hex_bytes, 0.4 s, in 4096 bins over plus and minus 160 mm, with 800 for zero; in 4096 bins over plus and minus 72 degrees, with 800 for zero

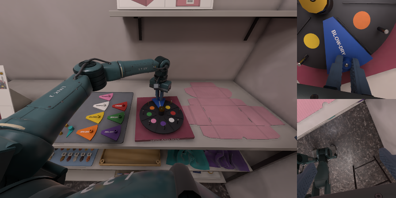R 471 251 118, 0 100 0, 96 0 -27, 110. L 65 383 465, 1 100 0, -85 1 53, 15. Base. Head 16 40. Camera 1303, 0 64 77, 100 0 0

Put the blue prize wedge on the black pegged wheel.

800800800800800800000801803877800800800FFF800800800800800
